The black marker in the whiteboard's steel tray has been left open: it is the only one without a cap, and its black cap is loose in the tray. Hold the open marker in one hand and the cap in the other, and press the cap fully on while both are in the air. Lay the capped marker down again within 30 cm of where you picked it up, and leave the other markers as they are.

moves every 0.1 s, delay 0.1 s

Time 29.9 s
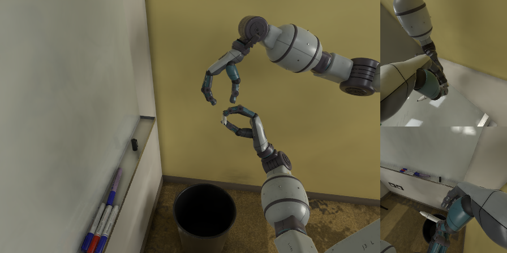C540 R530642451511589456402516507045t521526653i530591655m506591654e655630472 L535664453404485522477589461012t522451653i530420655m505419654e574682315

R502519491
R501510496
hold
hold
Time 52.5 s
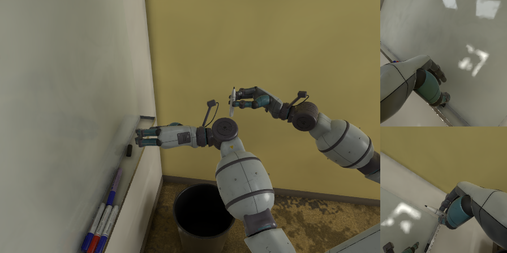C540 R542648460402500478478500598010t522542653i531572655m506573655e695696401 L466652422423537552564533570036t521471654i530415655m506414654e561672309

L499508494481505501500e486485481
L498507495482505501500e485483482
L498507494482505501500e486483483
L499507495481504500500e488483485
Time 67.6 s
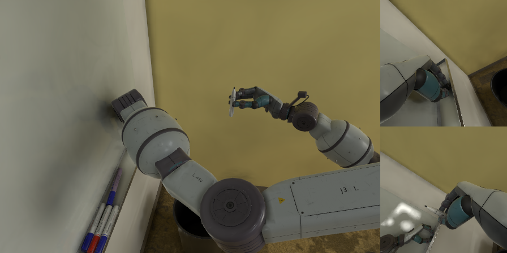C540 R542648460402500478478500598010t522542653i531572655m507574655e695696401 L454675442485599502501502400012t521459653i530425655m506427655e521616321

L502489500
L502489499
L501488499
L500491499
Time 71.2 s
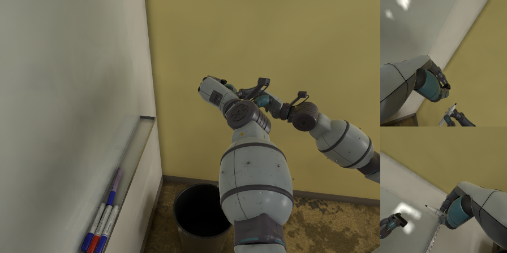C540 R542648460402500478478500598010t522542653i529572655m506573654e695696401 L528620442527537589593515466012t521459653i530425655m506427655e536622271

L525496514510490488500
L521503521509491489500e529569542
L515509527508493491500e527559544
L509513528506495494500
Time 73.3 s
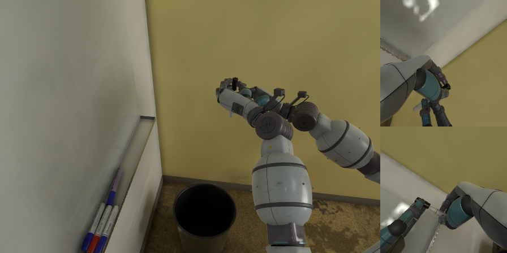C540 R542648460402500478478500598010t522542653i529572655m506573654e695696401 L540629457515510598599500485012t521459653i530426654m506427655e563671295

hold
hold
L500502499
Rt501525491 L500503498
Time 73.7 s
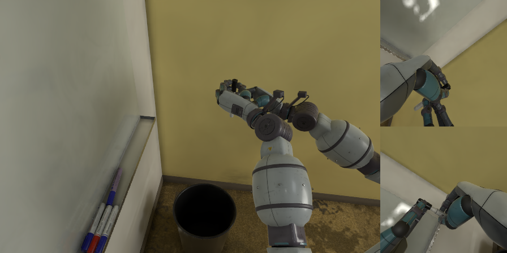C540 R542648460402500478478500598010t522542653i529572655m506573654e695696401 L539631457515510598599500485012t522459653i530426654m506427655e564672295

L499503499
L498503500
L500503499
L503503498
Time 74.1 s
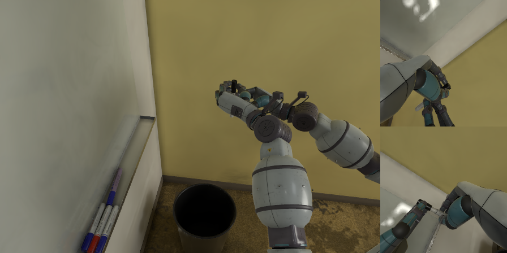C540 R542649460402501478478500598010t521542653i528572655m506573654e695696401 L539632457515509598599500485012t522459653i530426654m506427655e564672295

L502502501
L500503504
L498503502
L499503498
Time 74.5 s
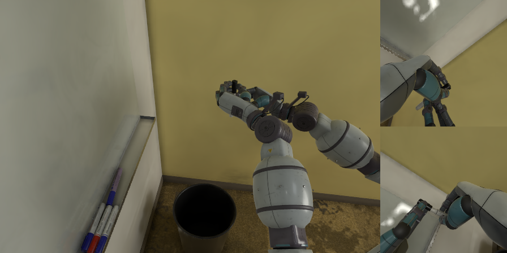C540 R542649461402501478478500598010t520542653i528572655m506574655e695696401 L539632457515509598599500485012t523459653i530426654m506428654e565673295

L500503498
L501504501
Rt505524491m500490496 L501505502t499488497i499509497
L501505502
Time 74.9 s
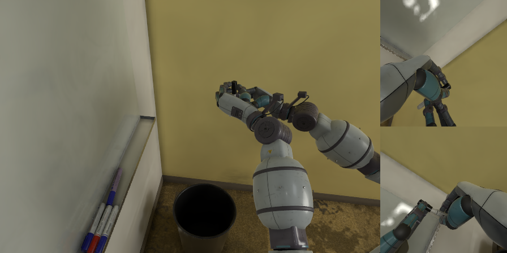C540 R542649460402501478478500598011t519542653i528572655m506575655e695696401 L539633457515509598599500485012t524459653i530425655m506428654e565673294

hold
L501503501
L500500500
Le498498499
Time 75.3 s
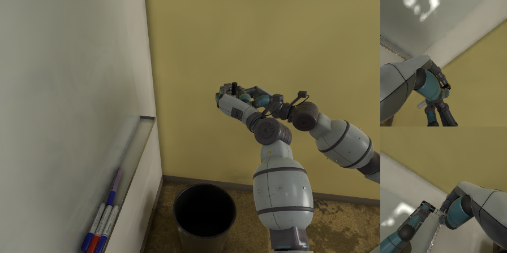C540 R542648460402500478478500598010t521542653i528572655m506573655e695696401 L540634457515510598599500485012t522459653i530426654m506428655e566673294

L500500500
hold
hold
L500501500t500494498i500504499m500502499
Lt501500500i500501500m500501500
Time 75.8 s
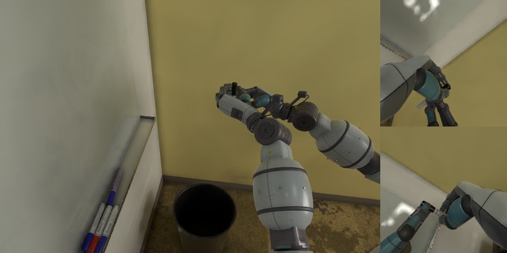C540 R542648460402500478478500598010t521542653i528572655m506573655e695696401 L539634457515510598599500485012t522459653i530426654m506428655e566673294

L500502500t500501500i500499500m500499500
hold
Lt500501500i500499500m500499500
L500501501i500499500m500498500
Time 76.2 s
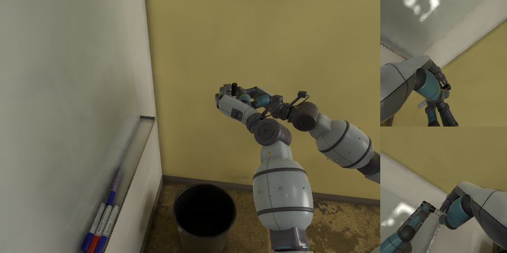C540 R542648460402500478478500598010t521542653i528572655m506573655e695696401 L539634457515510598599500485015t522461654i530425654m506426655e566673294

L500501501501504500500t500505500i500495500m500494500
L499500502503508499500t500508499i500492500m500490499
L497500502504513498500t500506500m500492500
L497501503505517498500t500503500m500496500
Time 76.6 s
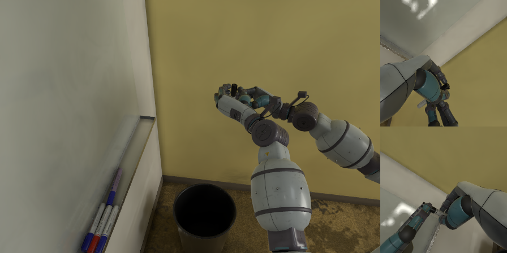C540 R542648460402500478478500598010t521542653i528572655m506573655e695696401 L540635457520508598598500480024t522465654i530420654m506421654e564671293

L496500503506519498500i500499500
L497500502506519498500t500499500
L497500501505516498500
L497500501503512499500
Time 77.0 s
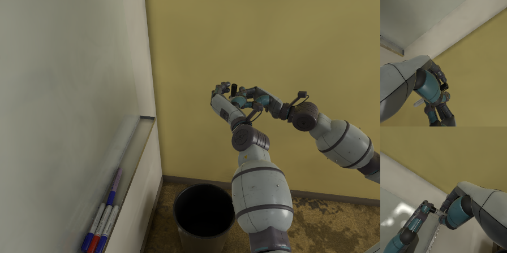C540 R542648460402500478478500598010t521542653i528572655m506573655e695696401 L540635458543500590590500457031t522468654i530417654m506417654e552658287

hold
hold
L500501500500501500500
L500500500
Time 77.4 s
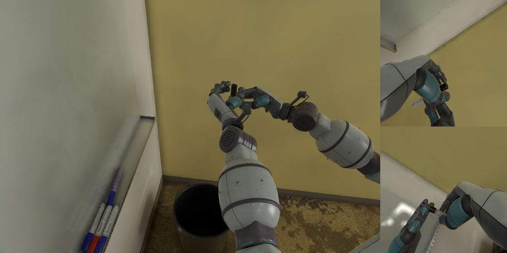C540 R542648460402500478478500598010t521542653i528572655m506573655e695696401 L540635458552497585585500448030t522467653i530417654m506417654e545649286

hold
hold
L500501498501500499500t499496500i500503500m500504500
L499502497t499494500i500505500m500505500
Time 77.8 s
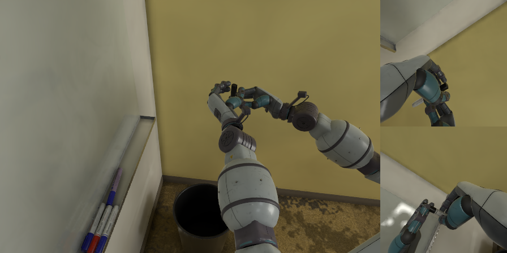C540 R542648460402500478478500598010t521542653i528572655m506573655e695696401 L540635458553497585585500447030t522467653i530417654m506417654e545649286

L499502497501500499500m500505500
Lt500495500i500505500m500505500
Lt500495500i500505500m500505500
Lt500495500i500505500m500505500
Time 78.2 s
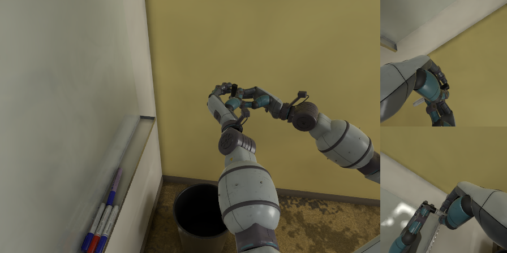C540 R542648460402500478478500598010t521542653i528572655m506573655e695696401 L539635457553495585585500447018t521461654i530422655m506423655e546650285

Lt500499500i500502500m500500499
Lt501490497i500505498m500503498
Rt505525491i501483493m500492496 Lt502481493i500511496m501506497
Lt503474490i500516494m501510496
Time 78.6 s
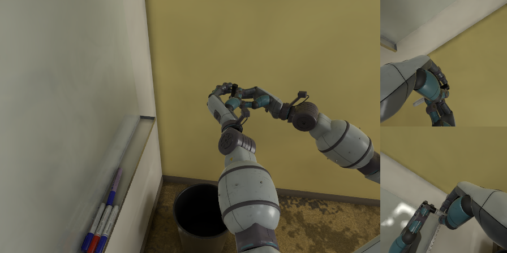C540 R542648460402500478478500598010t521542653i528572655m506573655e695696401 L539635457553495585585500447014t521459654i530424655m506424654e546650286

hold
hold
L500503500i499516494m500510496
L500505501
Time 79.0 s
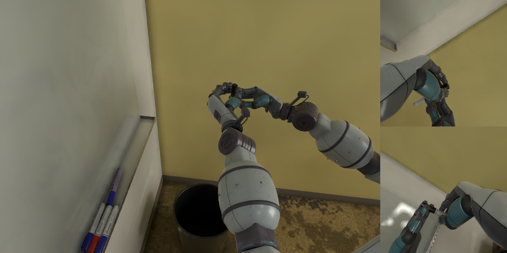C540 R542648460402500478478500598010t522542653i530572655m506573654e695696401 L539635457553495585585500447013t522457653i531425654m506424654e546650286

L500506501
L500507500
hold
hold
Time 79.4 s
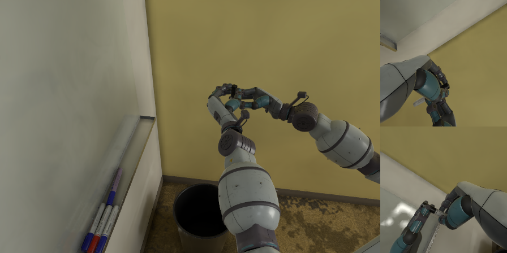C540 R542649460402501478478500598010t521542653i530571655m506573654e695696401 L539636457553494585585500447012t523457653i531424655m506424654e546651286

hold
L501505500
hold
hold
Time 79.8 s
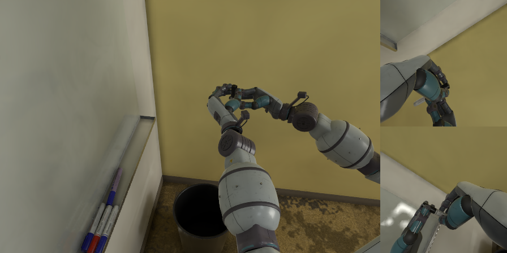C540 R542649460402501478478500598010t520542653i530571655m505574654e695696401 L539636457553494585585501447012t523457653i531424655m506424654e547651286

L500505500t500477492i499517494
hold
hold
L500505501
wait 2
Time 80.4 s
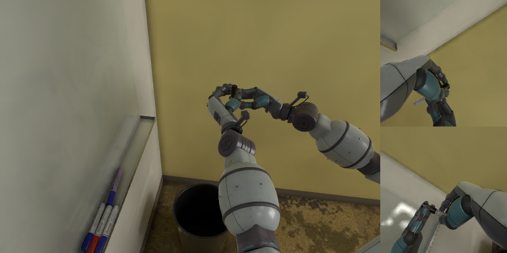C540 R542649460402501478478500598010t520542653i530571655m505574654e695696401 L539636457553494585585501447012t523457653i531424655m506425654e547651286

hold
L500505500
Rt507525491 L500505499t498477492
hold
L501506499
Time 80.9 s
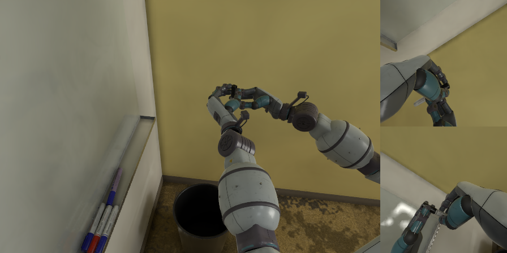C540 R542649460402501478478500598010t520542653i530571655m505574654e695696401 L539637457553494585585500447012t523457653i531424655m506425654e547651286

L502506500
L502506501
hold
L500506501
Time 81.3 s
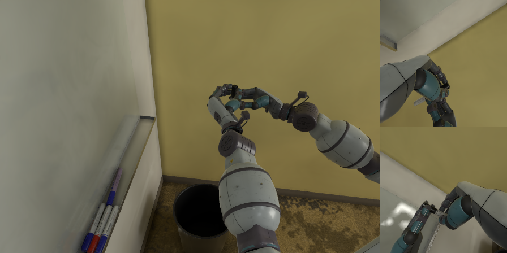C540 R542649460402501478478500598010t520542653i530571655m505574654e695696401 L540637457553494585585501447012t523457653i531424655m506425654e547652286

hold
L500506500
hold
hold
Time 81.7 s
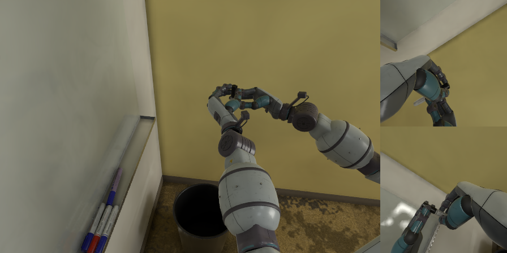C540 R542649460402501478478500598010t520542653i530571655m505574654e695696401 L539637457553494585585501447012t523457653i531424655m506425654e547652286

L500503500
L500501500
Rt508525491 L500500500
L500499500
L500498500
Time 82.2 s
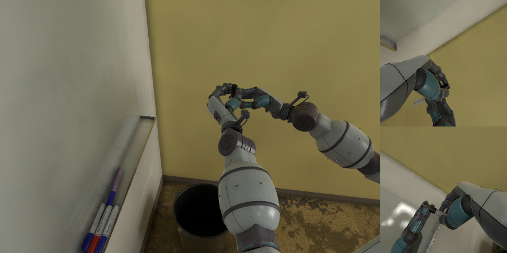C540 R542649460402500478478500598010t521542653i530572655m505574654e695696401 L539636457553494585585500447012t523457653i531424655m506425654e546651286

L500498500
L500499500
hold
hold
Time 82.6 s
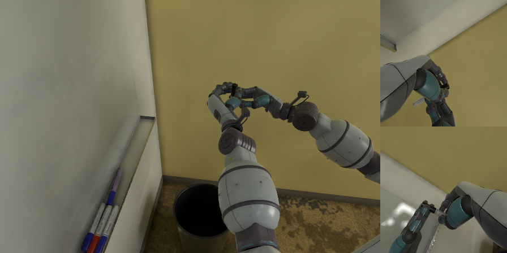C540 R542648460402500478478500598010t522542653i530572655m506573654e695696401 L539635457553495585585500447012t522457653i531425654m506425654e546650286

L500503500
L500505500
L500507500
L500508500
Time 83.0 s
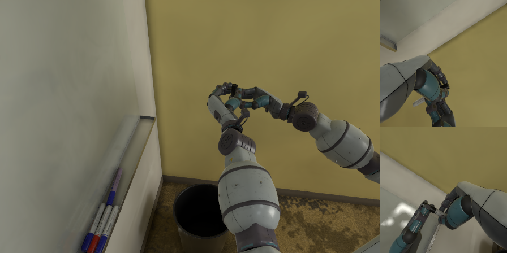C540 R542649460402501478478500598010t522542653i530572655m506573654e695696401 L539635457553495585585500447012t522457653i531425654m506424654e546650286

L501508500
L501508500
L500507500
L500508500
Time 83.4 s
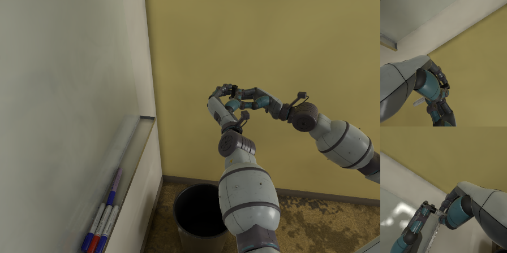C540 R542649460402501478478500598010t521542653i530571655m505573654e695696401 L539637457553494585585500447012t523457653i531425654m506425654e547651286

hold
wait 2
L501507500t497477491i498517493
L500508500
L500509500
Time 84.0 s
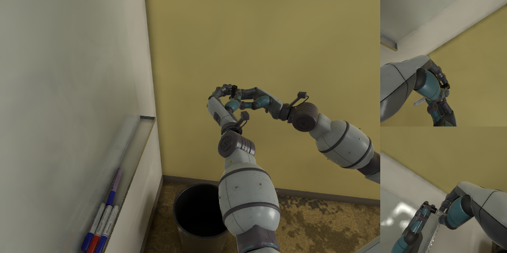C540 R542649460402501478478500598010t521542653i530572655m505573654e695696401 L539637457553494585585501447012t523457653i531425654m506425654e547652286

Rt504525491 Lt502476491i499516494
hold
hold
hold
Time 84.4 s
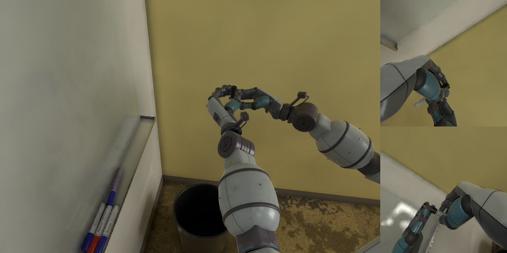C540 R542649460402501478478500598010t518542653i530571655m505573654e695696401 L539638457553494585585501447012t524457653i529424654m506425654e547652286

L502504500
L502502500
L501500500
L501499500
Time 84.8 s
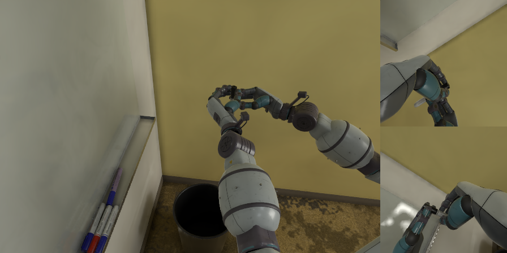C540 R542649460402501478478500598010t517542652i530571654m505573654e695696401 L539637457553494585585501447012t523457653i529424654m506425654e547652286

L501498500
L501497500
Rt508525491 L500496500
L500495500
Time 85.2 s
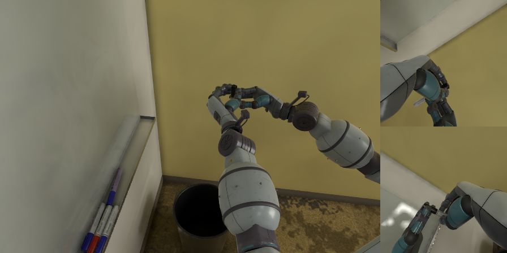C540 R542648460402500478478500598010t518542653i530571654m505573654e695696401 L539636457553495585585500447012t522457653i529424654m506424654e547651286

hold
hold
hold
Rt505519494i499488496m500495498 L501500500
Rt502507498i499496498m500498499 L501502500
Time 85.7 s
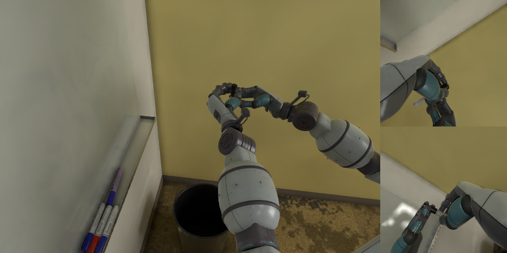C540 R542647460402500478478500598010t519541653i531571654m506573654e695696401 L539635457553495585585500447012t522457653i529424654m506424654e546650286

Rt500499500i500501500m500501500
L500501500
Ri500501500m500501500
R501501500t500500499i500501500m500501500
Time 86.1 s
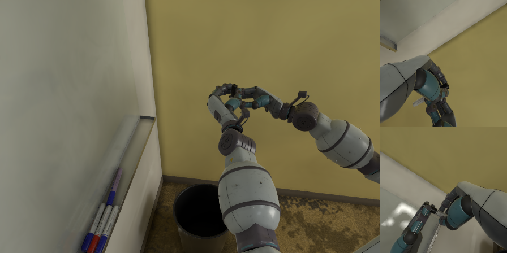C540 R542648460402500478478500598014t519539653i531573655m505574654e695696401 L539635457553495585585500447012t522457653i529424654m506424654e546651286

R507501502t500498500i500503500m500503500e510501509
R515502504t501494500i500509500m500507500e520502517
R525502506t502491500i500511500m500510500e530502518
R532502507t502489500i499512500m500512500 L499500499
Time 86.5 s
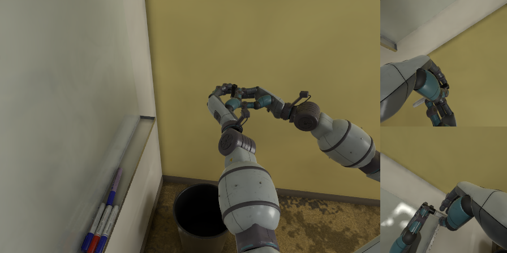C540 R544649461402500478478500598019t519537653i531576655m505577654e699696404 L539635457553495585585500447012t522457653i529424654m506424654e546650286

R536502508t501489500i499511500m500512500 L496498493498498502500
R537503508i500509500m500509500 L492497486494497504500t504476491e491479484
R536503508 L486495477490496506500e484461474
R535503508 L480494472487495508500e479447470
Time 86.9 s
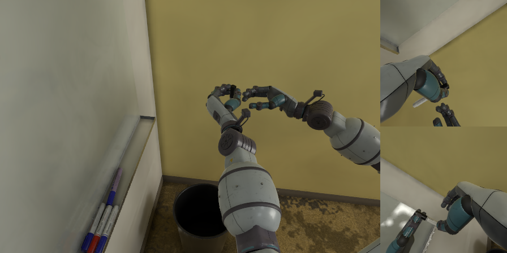C540 R558650464402501478478500598046t521525653i530591655m505591654e713697408 L538635455551499586586500449012t522457653i529424654m506424654e545647283

R529503507i500501500 L475497475485494509500e479443475
R521501505 L473499483484494510500e478443484
R511501503 L471502490484494510500e480449493
Rt501500500 L470506492484493510500e483457499
